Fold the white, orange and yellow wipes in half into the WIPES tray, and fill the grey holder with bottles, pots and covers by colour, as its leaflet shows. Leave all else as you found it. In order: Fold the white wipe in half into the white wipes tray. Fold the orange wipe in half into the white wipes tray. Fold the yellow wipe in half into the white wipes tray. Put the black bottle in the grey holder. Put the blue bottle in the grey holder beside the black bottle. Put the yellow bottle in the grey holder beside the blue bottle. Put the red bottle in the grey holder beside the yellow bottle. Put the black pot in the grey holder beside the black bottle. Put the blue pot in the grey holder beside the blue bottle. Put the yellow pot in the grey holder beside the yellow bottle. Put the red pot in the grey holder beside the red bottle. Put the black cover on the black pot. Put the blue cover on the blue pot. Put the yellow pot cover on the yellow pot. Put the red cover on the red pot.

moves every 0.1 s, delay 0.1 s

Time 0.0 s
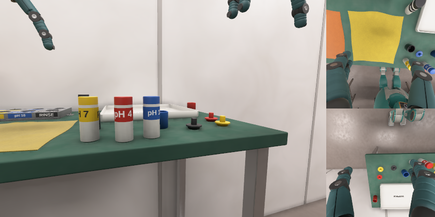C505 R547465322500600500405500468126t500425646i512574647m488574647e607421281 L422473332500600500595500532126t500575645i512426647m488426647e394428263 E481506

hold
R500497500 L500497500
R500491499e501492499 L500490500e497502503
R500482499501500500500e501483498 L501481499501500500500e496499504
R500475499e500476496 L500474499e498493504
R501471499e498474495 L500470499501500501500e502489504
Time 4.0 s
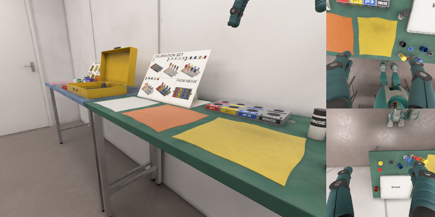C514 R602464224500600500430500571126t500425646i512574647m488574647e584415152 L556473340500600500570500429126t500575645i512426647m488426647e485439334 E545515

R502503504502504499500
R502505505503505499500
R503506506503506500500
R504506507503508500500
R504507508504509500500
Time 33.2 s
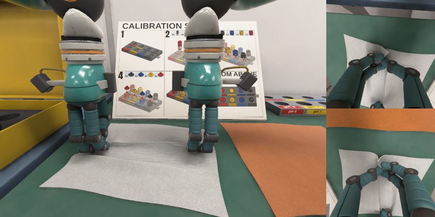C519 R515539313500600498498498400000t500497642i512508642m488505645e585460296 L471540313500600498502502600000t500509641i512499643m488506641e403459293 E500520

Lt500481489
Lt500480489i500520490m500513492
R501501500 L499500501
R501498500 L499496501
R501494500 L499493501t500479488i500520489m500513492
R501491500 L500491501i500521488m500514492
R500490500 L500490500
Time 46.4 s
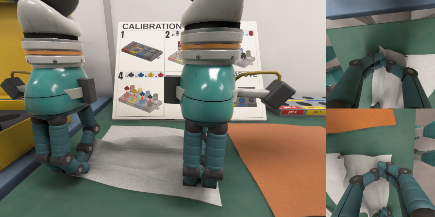C519 R511538294500600498483498402000t500501641i512501644m488502644e583459297 L468540302499600498517502598000t500507642i512498645m488498644e398459290 E500520

R501495502
R500498503t500482502i500518501m500516501
R500499504
R500499504i500506500
R501500503
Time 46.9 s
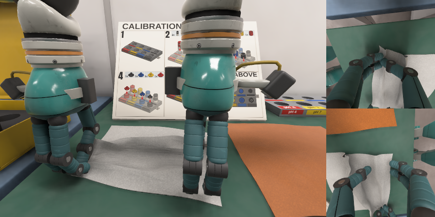C519 R512536295500600498483498402042t500470645i512529646m488529646e584458296 L468540302499600498517502598000t500507642i512498645m488498644e398459290 E500520

R501500503
R501500503
R500499503
hold
R500500501
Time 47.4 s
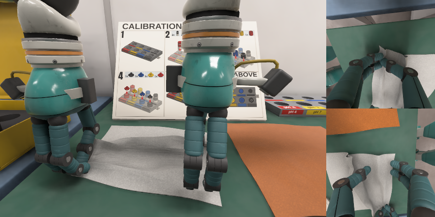C519 R512535296500600498482498402044t500469645i512529646m488530646e584457296 L468540302499600498517502598000t500507642i512498645m488498644e398459290 E500520

R500503500
R500505500
R500506500
R500506500
R500506500
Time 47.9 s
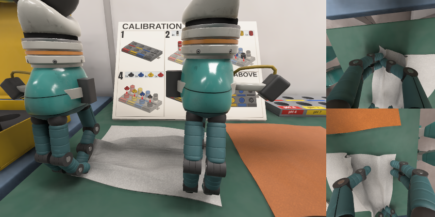C519 R512537296500600498483498402044t500469645i512529646m488530646e584458296 L468540302499600498517502598000t500507642i512498645m488498644e398459290 E500520

R500505500
R500505500
R500505500
R500504500
R500504500500500500500
Ri500500501
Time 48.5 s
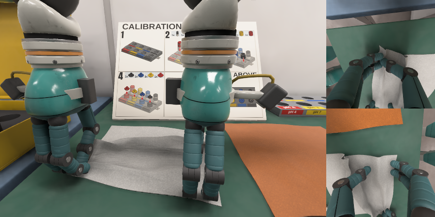C519 R512539296500600499482499402044t500469645i512530646m488530646e584460297 L468541302499600498517502598000t500507642i512498645m488498644e398459290 E500520

hold
Rt500503501i500497501m500497501
Rt500504500i500495500m500496500
Rm500495500
Rt500501500i500495500m500495500
Ri500499500m500495500
Rm500495500
Rt500501500m500495500
Rm500499500
Rt500513496i500490497m500490497
Rt500526491i500480494m500480494
Rt500533486i500474491m500473490
Rt500524489i500479493m500475492
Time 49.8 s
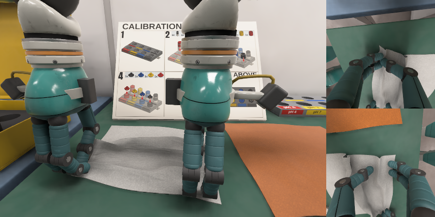C519 R512540296499600498483498402023t500481642i512520644m488522645e584460297 L468540302499600498517502598000t500507642i512498645m488498644e398459290 E500520

Rt500514495i500485496m500484495
Rm500485495
Rt500514494i500486495m500484494
Rt500516493i500485494m500482493
Rt500516492i500484493m500482492
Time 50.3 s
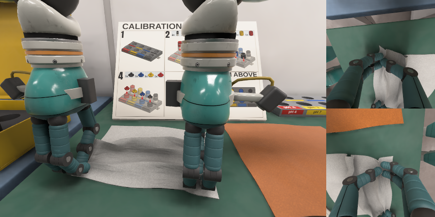C519 R512540296500600499482499402000t500495639i512508643m488508644e584460297 L468540302500600498517502598000t500507642i512498645m488498644e398459290 E500520

Rt500517491i500483492m500481491
hold
Rt500517490i500482491
R501500500t500518490 L500500500
R501495501m500482491 L500494501
R501489501 L500489502
R501484502i500482491m500481490 L500485502t500478487
R501482503t500518489i500481491 L500483502m500518490
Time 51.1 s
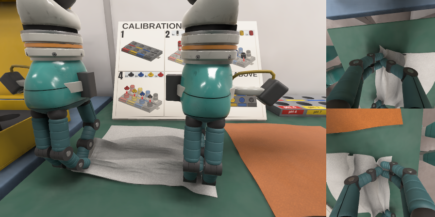C519 R512538296500600499483499402000t500496640i512508644m488507644e584459296 L468538302500600498517502598000t500507642i512499645m488498644e397457289 E500520

R501481504 L501482503
R501480504 L501481504
R501479505m500481490 L501479504i500521488
R501479508500499500500e502485497 L501478506500499500500
R502478511500498500500 L502478508500498500500
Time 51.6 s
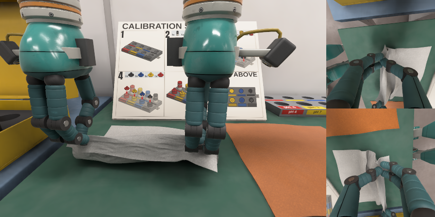C519 R512527298500600499483499402000t500496640i512507644m488507644e586453295 L469528304500600498517502598000t500508642i512499645m488498644e397452289 E500520

R503477512500497500500t500519489 L503477510500497500500
R503476514500497500500 L503475511501497500500m500519490e505485499
R504477515501497500500 L503475512501496500500
R504476515501496500500i500481490m500481490 L503475511501496500500
R505475513500496499500 L504475509501496500500t500477486
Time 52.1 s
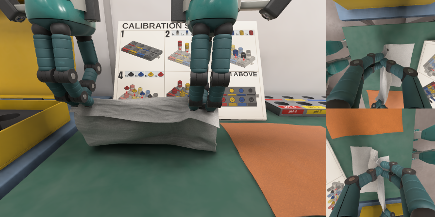C519 R514514305499600499488499401000t500496640i512507644m488506644e587446293 L470514310500600499512501599000t500508642i512499645m488498644e399445288 E500520

R504474510500497499500 L504474507500497500500m500518489
R504474507500497500500m500480490 L503474504500497500500
R504473503 L503473502
R504473500500498500500i500480490 L503472501500498500500
R503473500t500520488 L503473500500498501500
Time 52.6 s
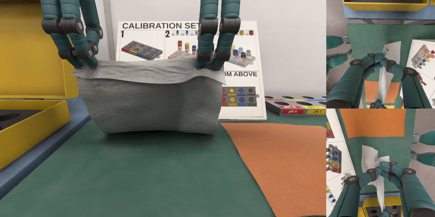C519 R516500310500600499494499400000t500496641i512507644m488506645e588440291 L472500313500600500507500600000t500508642i512499645m488499644e401440287 E500520

R503473501500498500500 L503473499
R503473500 L503474499500498500500
R503474500500499500500m500480489 L502474500e504486496
R503474500500499499500 L502475499500499500500
R503474500 L503475499500499500500
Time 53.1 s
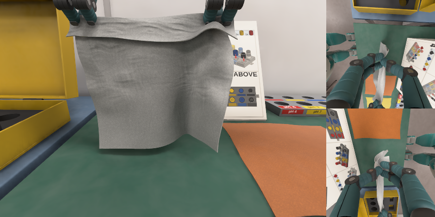C519 R518486310499600500496500400000t500496641i512507645m488506645e589435288 L474486312500600500504500600000t500508642i512499645m488499644e403434286 E500520

R503477499499499500500 L502477499
R503476500500499500500 L502477499500499500500
R503477500 L502478498
R502479500 L502479497
R502481500 L502481497
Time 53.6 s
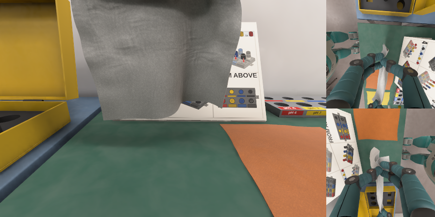C519 R519473310500600500498500400000t500496641i512507645m488506645e588430286 L475474311500600500502500600000t500508642i512499645m488499644e406428285 E500520

R502482500 L501483498
R502483499500499500500 L501485498500499500500
R501487499 L501487498
R501493500
hold
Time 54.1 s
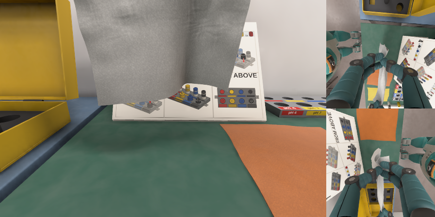C519 R520464309500600500499500400000t500496641i512507645m488506645e587426284 L476465310500600500501500600000t500508642i512499645m488499644e408425283 E500520

hold
L500500500
hold
hold
hold
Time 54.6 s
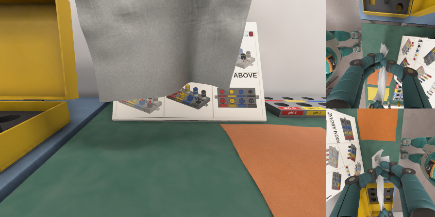C519 R520464309500600500499500400000t500496641i512507645m488506645e587426284 L476464310500600500501500600000t500508642i512499645m488499644e408425283 E500520

hold
hold
hold
hold
hold
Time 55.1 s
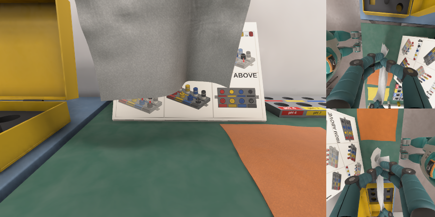C519 R520464309500600500499500400000t500496641i512507645m488506645e587426284 L476464310500600500501500600000t500508642i512499645m488499644e408425283 E500520

B500499500
B500497500
B501495500
B501494500
B501492500
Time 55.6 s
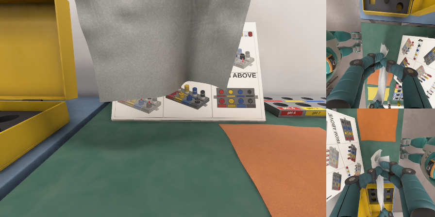C519 R520464309500600500499500400000t500496641i512507645m488505645e587426284 L476464310500600500501500600000t500508642i512499645m488499644e408425284 E500520

B502490500
B502487500
B502485500
B502484501
B502483501
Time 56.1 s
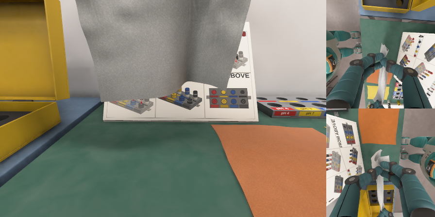C519 R520464309500600500499500400000t500496641i512507645m488505645e587426284 L476464310500600500501500600000t500508642i512499645m488499644e408425283 E500520

B503481500
B503479500
B503477500
B503475500
B504474500
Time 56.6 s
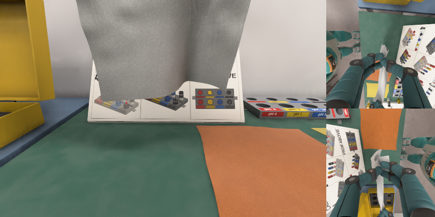C519 R520464309500600500499500400000t500496641i512507645m488505645e587426284 L476464310500600500501500600000t500508642i512499645m488499644e408425283 E500520

B504473501
B504471501
B504470501
R501500499 B505468500
B505467500
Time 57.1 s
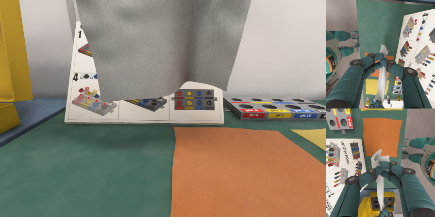C519 R520464309500600500499500400000t500496641i512507645m488505645e587426284 L476464310500600500501500600000t500508642i512499645m488499644e408425283 E500520

B505466500
B505465501
B505464501
B505463501
B505462500
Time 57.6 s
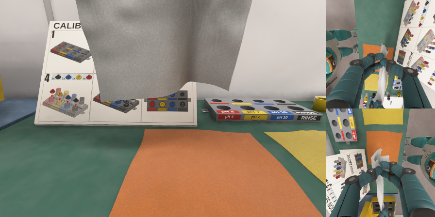C519 R520464309500600500499500400000t500496641i512507645m488505645e587426284 L476464310500600500501500600000t500508642i512499645m488499644e408425283 E500520

B506462500
B506461500
B506460501
B505460501
B505460501
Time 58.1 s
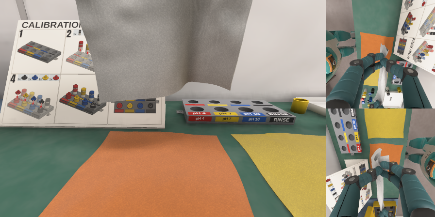C519 R520464309500600500499500400000t500496641i512507645m488505645e587426284 L476464310500600500501500600000t500508642i512499645m488499644e408425283 E500520

B506459500
B506459500
B506459501
B506458501
L499500499 B506458501
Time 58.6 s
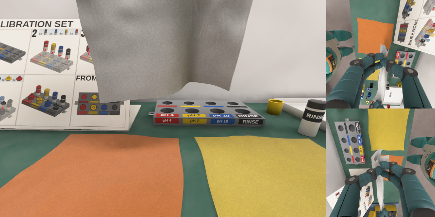C519 R520464309500600500499500400000t500496641i512507645m488505645e587426284 L476464310500600500501500600000t500508642i512499645m488499644e408425283 E500520

B506459500
B506459500
B506460501
B505460501
B505460501
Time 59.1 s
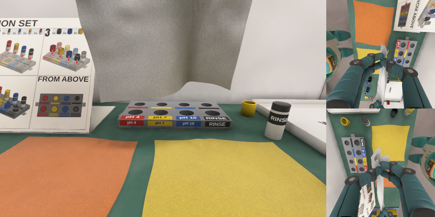C519 R520464309500600500499500400000t500496641i512507645m488505645e587426284 L476464310500600500501500600000t500508642i512499645m488499644e408425283 E500520

B506461500
B506462500
B505462500
B505463501
B505464501
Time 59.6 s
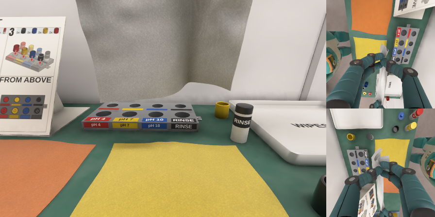C519 R520464309500600500499500400000t500496641i512507645m488505645e587426284 L476464310500600500501500600000t500508642i512499645m488499644e408425283 E500520

B505465501
B505467500
B505468500
B504469500
B504470501
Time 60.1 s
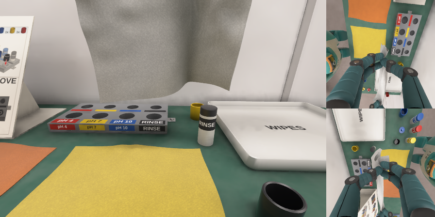C519 R520464309500600500499500400000t500496641i512507645m488505645e587426284 L476464310500600500501500600000t500508642i512499645m488499644e408425283 E500520

B504471501
B504472500
B504474500
B504476500
B503478501
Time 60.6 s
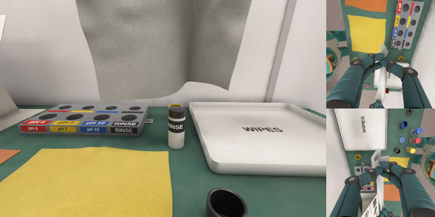C519 R520464309500600500499500400000t500496641i512507645m488505645e587426284 L476464310500600500501500600000t500508642i512499645m488499644e408425283 E500520

B503479501
B502481500
B502483500
B502484500
B502486500
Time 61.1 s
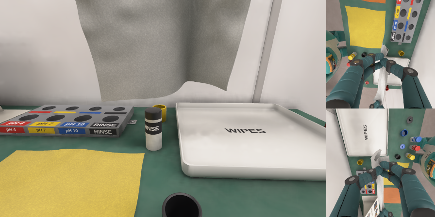C519 R520464309500600500499500400000t500496641i512507645m488505645e587426284 L476464310500600500501500600000t500508642i512499645m488499644e408425283 E500520

B502488500
B502490500
B501492500
B501494500
B501496500
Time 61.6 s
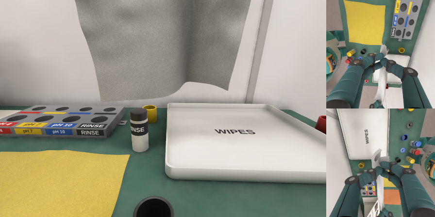C519 R520464309500600500499500400000t500496641i512507645m488505645e587426284 L476464310500600500501500600000t500508642i512499645m488499644e408425283 E500520

B500498500
hold
B500499500
B501498500
B501497500
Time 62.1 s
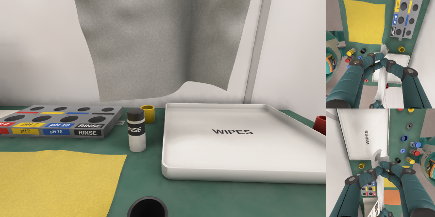C519 R520464309500600500499500400000t500496641i512507645m488505645e587426284 L476464310500600500501500600000t500508642i512499645m488499644e408425284 E500520

B500496500
B500495500
B501495501
B501494501
B501493500
